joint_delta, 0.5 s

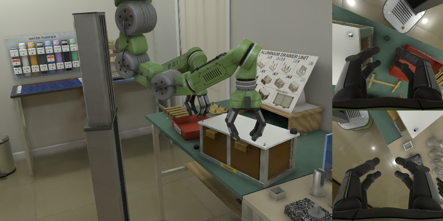R joints 38 -13 67 64 105 165 75, 402 -448 236, 0 0 -100, 99 -14 0, 34, tips 19 -25 147, 18 25 147, -18 25 146, -18 -25 146. L joints -42 -35 64 83 119 149 110, 313 -12 171, -1 0 -100, -63 78 1, 33, tips 18 24 147, 18 -25 147, -18 -25 147, -18 25 147. Torso joints 840. Base. Camera 131 -1343 621, 3 95 -30, 100 -5 -6

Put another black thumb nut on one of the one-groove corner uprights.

R500500500500500500500501i500500500m500499500r500501500 L505590250592609351840499i500500500m500500500r500499500 B500500500
